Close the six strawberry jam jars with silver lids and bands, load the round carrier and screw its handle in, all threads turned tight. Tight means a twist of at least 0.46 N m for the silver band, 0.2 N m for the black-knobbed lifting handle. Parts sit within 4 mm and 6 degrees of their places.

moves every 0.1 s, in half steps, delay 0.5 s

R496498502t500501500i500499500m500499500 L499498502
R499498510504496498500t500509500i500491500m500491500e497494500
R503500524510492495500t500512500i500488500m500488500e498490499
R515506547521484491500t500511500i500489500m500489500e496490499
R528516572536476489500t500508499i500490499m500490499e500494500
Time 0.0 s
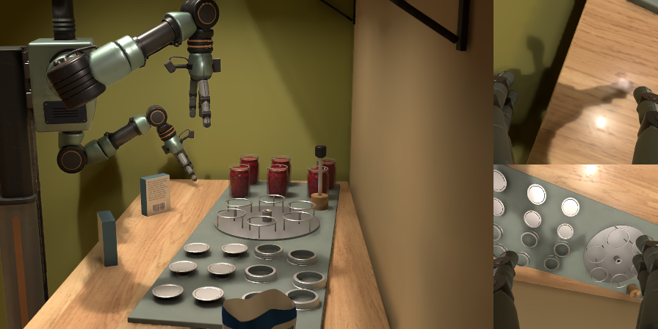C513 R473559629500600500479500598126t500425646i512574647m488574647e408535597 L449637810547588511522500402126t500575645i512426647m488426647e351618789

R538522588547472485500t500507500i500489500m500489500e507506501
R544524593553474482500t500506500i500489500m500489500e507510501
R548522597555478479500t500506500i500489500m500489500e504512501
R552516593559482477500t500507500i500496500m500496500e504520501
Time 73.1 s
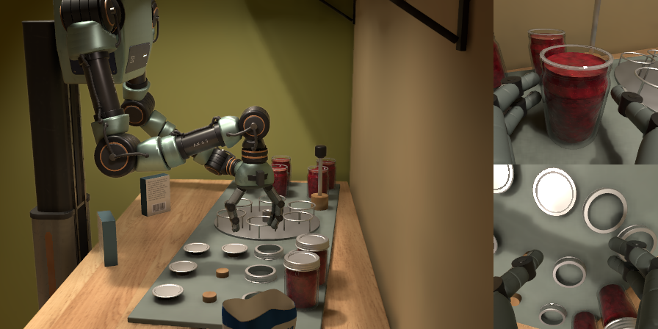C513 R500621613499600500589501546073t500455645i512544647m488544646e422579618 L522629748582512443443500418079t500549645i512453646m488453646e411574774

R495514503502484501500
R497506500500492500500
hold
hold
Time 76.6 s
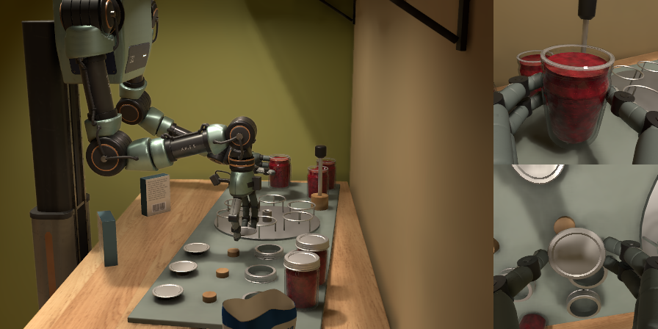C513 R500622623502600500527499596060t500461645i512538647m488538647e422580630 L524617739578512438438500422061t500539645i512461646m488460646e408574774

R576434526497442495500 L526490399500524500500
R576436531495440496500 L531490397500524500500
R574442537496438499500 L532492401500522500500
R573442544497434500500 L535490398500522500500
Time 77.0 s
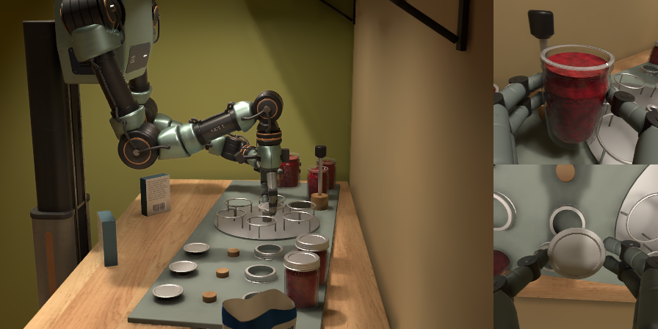C513 R518608626504600500485501599060t500461645i512538647m488538647e440575632 L530613716567512427426500433061t500539645i512461646m488460646e416579761

R566450552497432503500 L535490398500520500500
R561458558496432505500 L535488401501520498500
R551472554498438506500 L533488404501516498500
R540484548500444506500 L533486404500514500500
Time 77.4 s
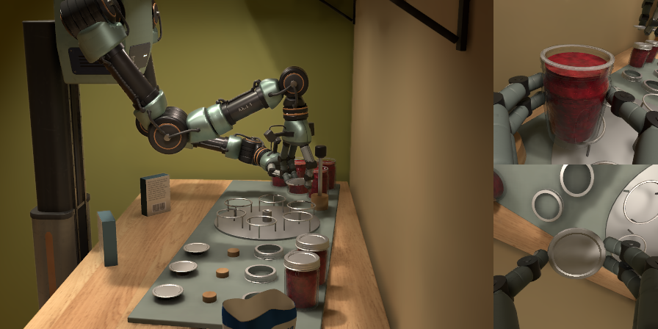C513 R535594633507600499444504582060t500461645i512538647m488538647e456565637 L537612694553512416416500446061t500539645i512461646m488460646e430580747

R525496535502452504500 L529486411502512501500
R514504523500458503500 L528486421502510501500
R505508512500472500500 L520490440
R500506506501484498500 L512488455501502498500
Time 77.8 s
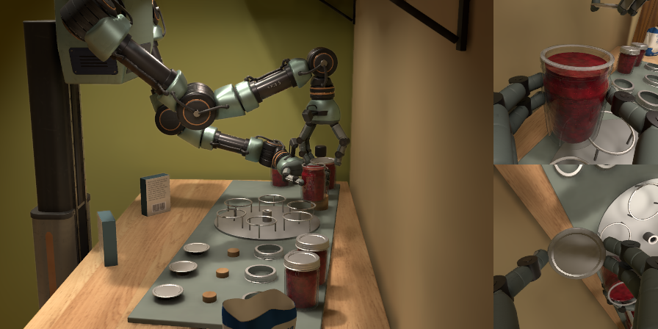C513 R549586645502600499411502545060t500461645i512538647m488538647e471550641 L545610672541511409409500459061t500539645i512461646m488460646e447575734

R496502502501492498500 L505492473501502498500
L502494486
hold
hold
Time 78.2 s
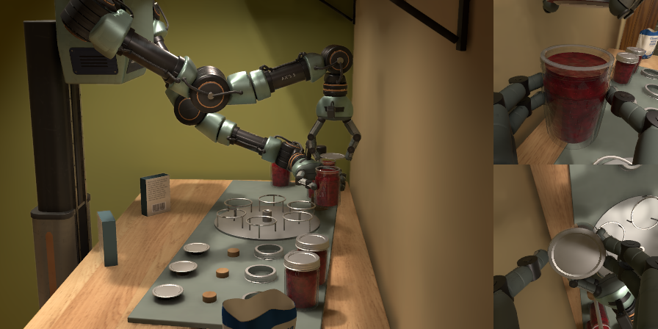C513 R553587650499600500402499517060t500461645i512538647m488538647e475544642 L551608656534512407406500465061t500539645i512461646m488460646e458569727

L497496500
L497496500
R497496500499500502500
hold
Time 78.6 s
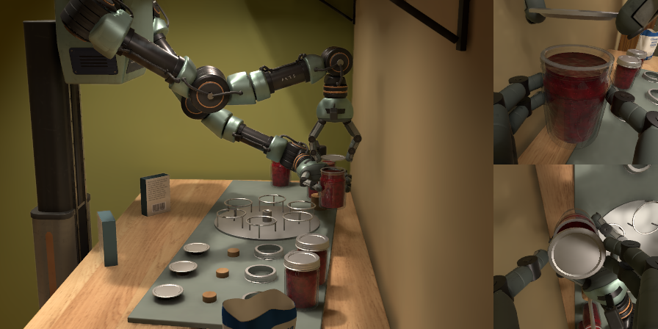C513 R554587650500600500401500512060t500461645i512538647m488538647e475544642 L553608650534512407406500466061t500539645i512461646m488460646e464564724

hold
hold
L496496502
R494498500
L495494503
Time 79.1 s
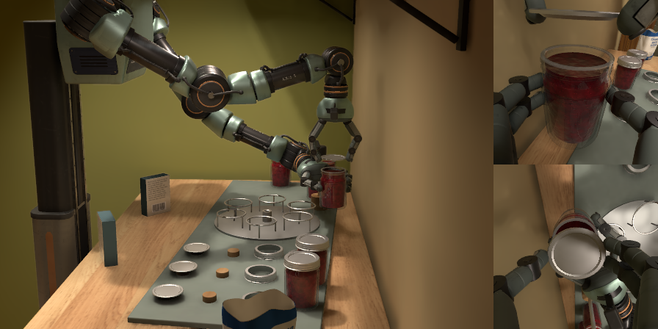C513 R554587650499600500401499512060t500461645i512538647m488538647e476543642 L553607650534512407406500466061t500539645i512461646m488460646e464564724

hold
L494496500
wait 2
R496504499
R496510499500500497500
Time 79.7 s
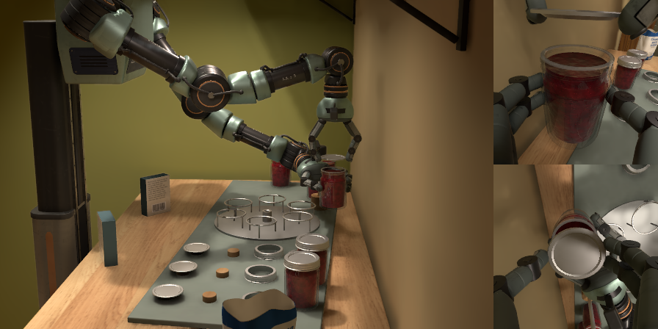C513 R553587650499600500401499512060t500461645i512538647m488538647e475544642 L553607650534512407406500466061t500539645i512461646m488460646e464564724

R495516496
R495518496500500497500
R497522497
R497520500
R497514500
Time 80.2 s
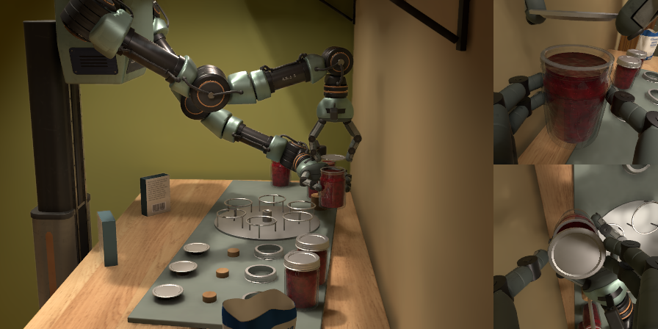C513 R553588650499600500401500512060t500461645i512538647m488538647e475545642 L553607650534512407406500466061t500539645i512461646m488460646e464564724

R496510499
hold
hold
hold
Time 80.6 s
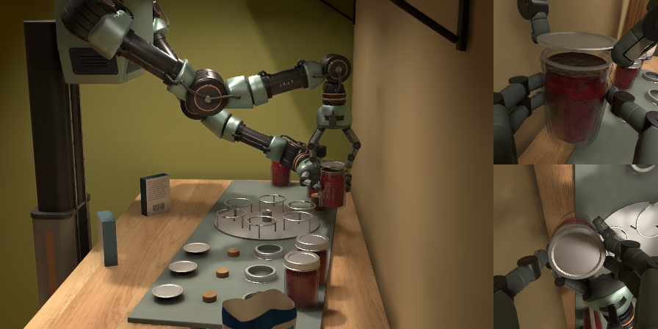C513 R553593650501600500401501512060t500461645i512538647m488538647e474546642 L552607650534512407406500466061t500539645i512461646m488460646e464564724

R497498500500496500500t500501500i500498500m500498500
R497498500500494500500t500499500i500500501m500500501
R497498500500494500500t500498500i500502500m500502500
R497496500500494500500t500497500i500503500m500503500
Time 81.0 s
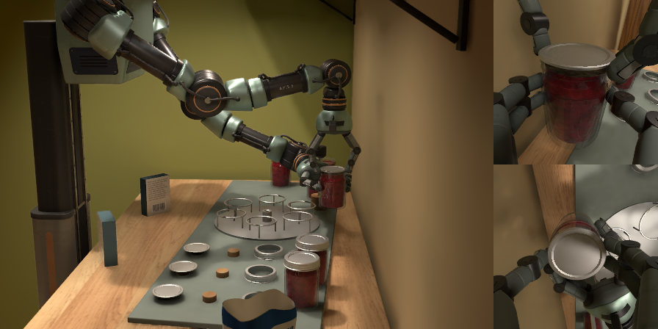C513 R553595650501600500401501512059t500462645i512538647m488538647e473547642 L552607650534512407406500466061t500539645i512461646m488460646e464564724

R497486500500502500500t500496500i500504499m500504499
R494476498500510500500t500492500i500508499m500507499
R488476487500514497500m500506500
R477484472501516498500
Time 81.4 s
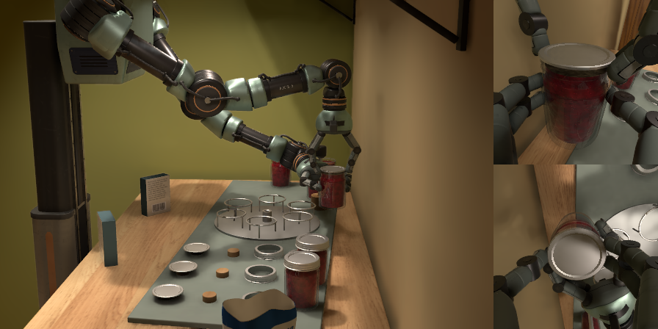C513 R553595650501600500400501509061t500460645i512538647m488539647e474547642 L553607650534512407406500466061t500539645i512461646m488460646e464564724

R462498449500520500500i500502500
R450512426498524499500
R441524412500524497500
R435530407501524498500
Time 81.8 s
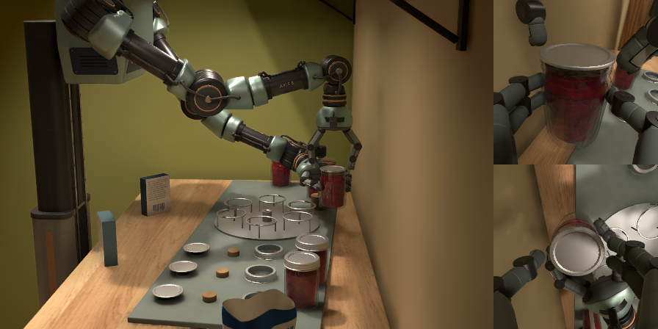C513 R553592649501600500401501513072t500455645i512544647m488544646e474546642 L553607650534512407406500466061t500539645i512461646m488460646e464564724

R433532406501524498500
R432534404501524498500
R432532407500522500500
R432530407500520500500
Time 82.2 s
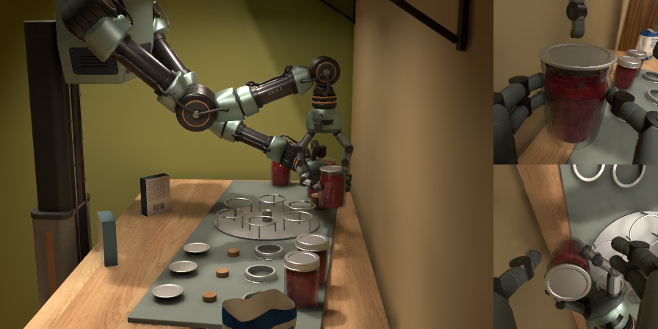C513 R543594634503600500405503530078t500452645i512547646m488547647e465558635 L552607650533512407406500466061t500539645i512461646m488460646e464564724

R435528407500520500500
R435530407502518501500
R436530408502516501500
R439530405499516502500
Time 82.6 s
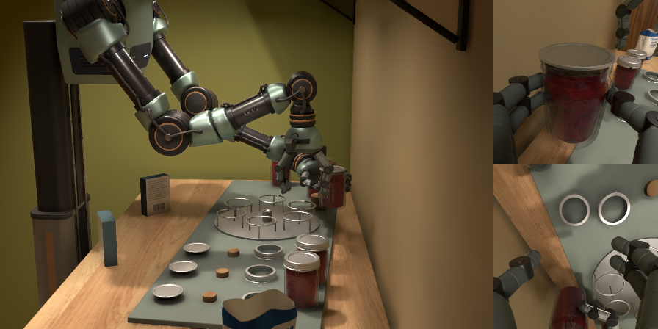C513 R529601613504600500412504547078t500452645i512547646m488547647e451569619 L552607650534512407406500466061t500539645i512461646m488460646e464564724

R443530404499512502500
R450534402502510501500
R463538399502504501500
R476542400500500503500
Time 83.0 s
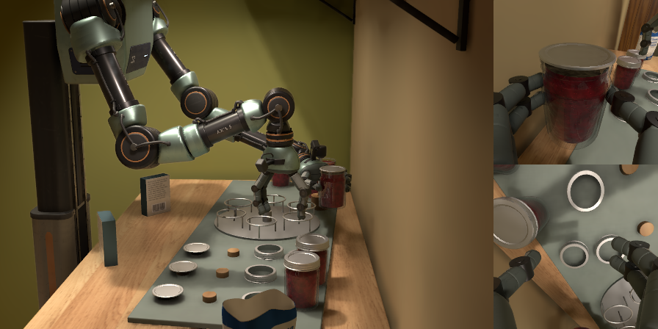C513 R515608592504600500419503559078t500452645i512547646m488547647e436572598 L552607650534512407406500466061t500539645i512461646m488460646e464564724

R487546407497496503500
R500544423499494502500
R505540449499496502500
R506536466
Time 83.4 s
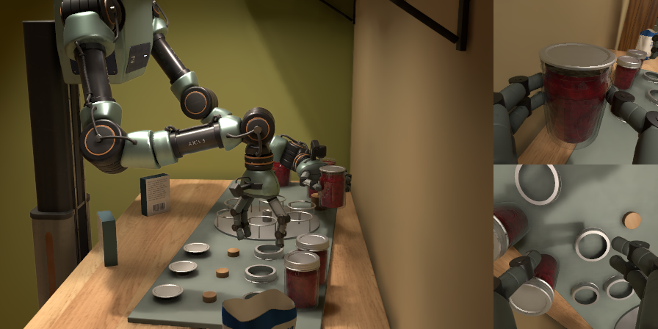C513 R505616571503600500423502564078t500452645i512547646m488547647e424565580 L552607650534512407406500466061t500539645i512461646m488460646e464564724

R503528484
R498516496500502500500
R497506500
hold
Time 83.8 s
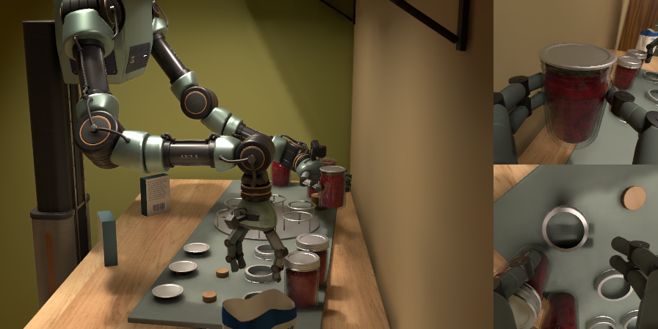C513 R504627553500600500422500562078t500452645i512547646m488547647e427562576 L553607650534512407406500466061t500539645i512461646m488460646e464564724

hold
hold
hold
L497496503
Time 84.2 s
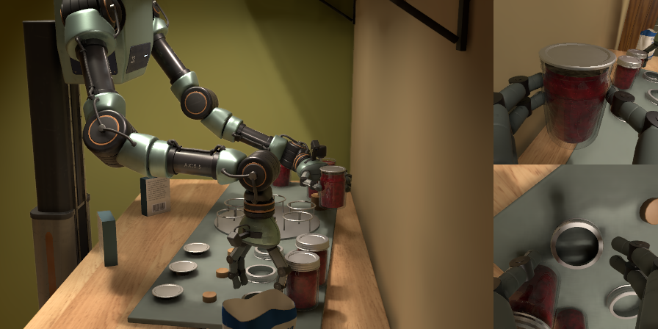C513 R505631550500600501422499563078t500452645i512547646m488547647e430562577 L552607650534512407406500466061t500539645i512461646m488460646e464564724

R499496504
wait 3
R497504503498500499500
R499512504
R497520503
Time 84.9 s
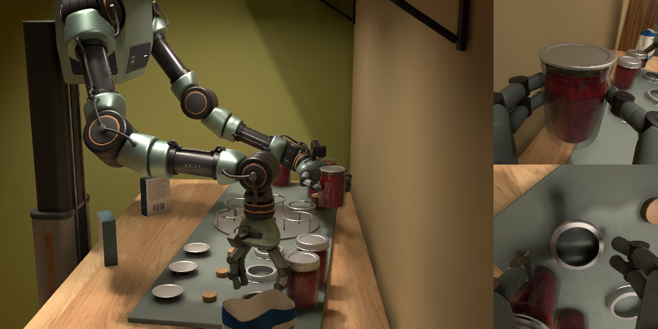C513 R505631551500600500422500563078t500452645i512547646m488547647e430562577 L552607650534512407406500466061t500539645i512461646m488460646e464564724

R497520503
R497516503
R497508503
R497502503
hold
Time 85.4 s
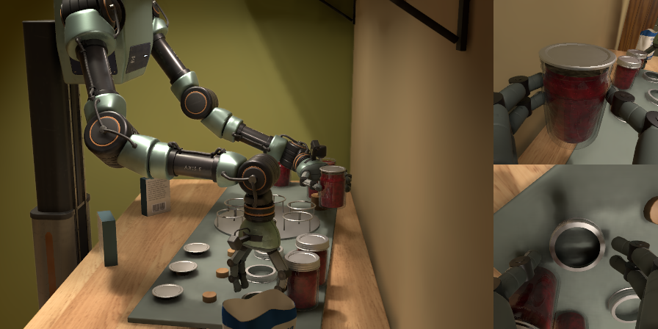C513 R505634551500600500422500563078t500452645i512547646m488547647e431562578 L552607650534512407406500466061t500539645i512461646m488460646e464564724

hold
hold
Rt500506500i500495500m500496500
R497498500
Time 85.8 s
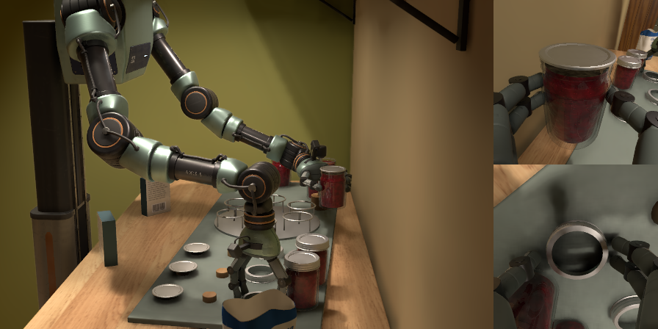C513 R505637551500600500422500563078t500452645i512547646m488547647e431563579 L553607650534512407406500466061t500539645i512461646m488460646e464564724

Ri500495500m500496500
Rt500505500i500495500m500495500
Rt500505500i500495500m500495500
Rt500499500i500500501
Rt500510499i500493499m500493499
Rt500521497i500484498m500486498
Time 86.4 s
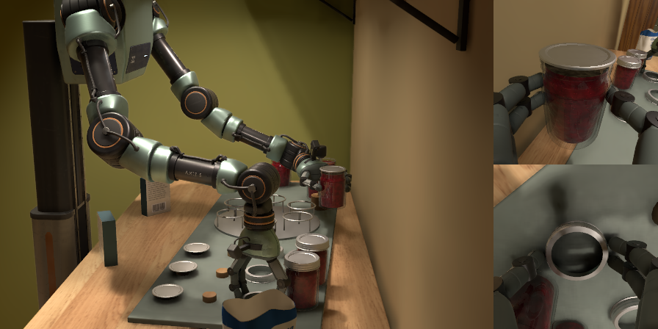C513 R505637551500600500422500563068t500457645i512542647m488543647e431563579 L552607650534512407406500466061t500539645i512461646m488460646e464564724

Rt500530493i500478496m500479496
hold
Rt500530493i500476496m500477496
Rt500529493
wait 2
R498480506500498500500
